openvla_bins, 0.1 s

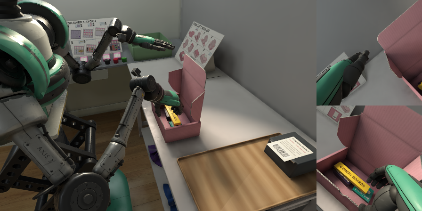R 34 23 742, -2 68 73, 88 -34 34, 50, tips 15 14 124, 21 79 125, 4 79 125, -12 80 122, -28 82 110. L -19 -217 867, 33 73 59, -93 36 7, 29, tips 55 -104 74, 27 -143 97, 5 -153 102, -17 -145 97, -40 -123 85. Base. Camera 1346, -3 -81 -59

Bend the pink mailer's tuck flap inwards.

125 135 116 137 119 123 134 128 128 128 128 128 128 128 128 128 128 128 128 128 128 128 131 126 119 127 123 125 79 128 128 128 128 128 128 128 128 128 128 128 128 128 128 128 128 128 128
